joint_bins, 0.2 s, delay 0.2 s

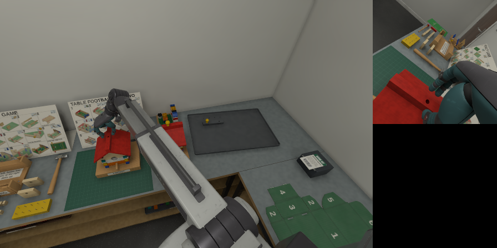R joints -1 91 159 35 -78 -71, 715 117 244, -1 0 -100, 38 93 0, 34, tips 15 23 122, 24 72 123, 7 72 123, -9 31 78, -19 32 70. Torso joints 713. Base. Head -36 46. Camera 20 125 912, 56 -40 -72, -58 -81 0

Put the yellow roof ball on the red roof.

139 130 116 124 133 137 93 128 128 128 128 128 128 128 128 128 128 128 128 128 128 128 128 128 128 128 128 128
